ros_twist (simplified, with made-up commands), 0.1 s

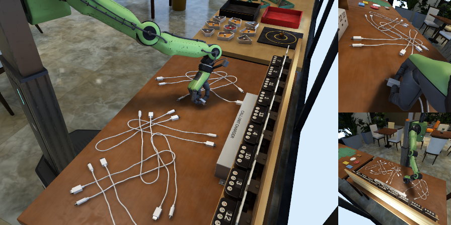R 393 -580 811, 2 -30 -95, -99 15 -6, 1, tips 17 35 106, 19 56 109, 6 45 65, -10 43 58. Base. Camera -332 -1143 1536, 52 55 -65, 73 -68 1

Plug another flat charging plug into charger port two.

twist: {linear: {x: -0.001, y: -0.003, z: -0.032}, angular: {x: 0.00, y: 0.00, z: 0.00}}
gripper: {position: 0.000}
thumb: {thumb_x: 0.000, thumb_y: 0.000, thumb_z: 0.000}
index: {index_x: 0.000, index_y: 0.000, index_z: 0.000}
middle: {middle_x: 0.000, middle_y: 0.000, middle_z: 0.000}
ring: {ring_x: 0.000, ring_y: 0.000, ring_z: 0.000}
cmd_vel: {linear: {x: 0.000, y: 0.000}, angular: {z: 0.00}}
